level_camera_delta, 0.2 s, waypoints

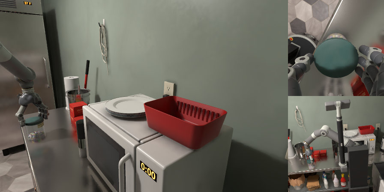R -690 464 1004, 0 100 0, 41 0 91, 106, tips 0 -65 176, 30 62 178, 0 64 178, -30 62 178. Camera 1502, 0 29 96, 100 -1 0

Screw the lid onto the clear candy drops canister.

R502493500500500500497t500502500i500498500m500497500r500498500
